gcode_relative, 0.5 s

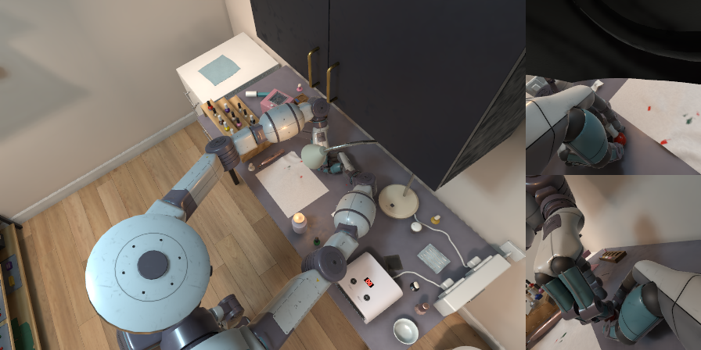R 825 327 16, -58 68 -45, 76 65 -1, 13, tips 21 32 154, 25 76 154, 9 56 79. L 821 339 53, 0 1 -100, 42 91 1, 22, tips 21 -37 153, 35 -82 154, 8 -78 153. Base. Camera 316 -329 1339, 17 50 -85, 83 -54 -16

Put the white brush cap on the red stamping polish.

T1 G91 G1 X0.0 Y0.0 Z0.0 A0.0 B0.0 C0.0 S0.0
T1 M100 (thumb) -0.1 -1.5 1.1
T1 M100 (index) -0.3 -1.3 -0.3
T2 G91 G1 X-1.4 Y0.1 Z1.6 A-0.1 B0.2 C46.2 S24.0
T2 M100 (index) -0.8 1.8 -0.1
T2 M100 (middle) -0.9 7.2 -1.4
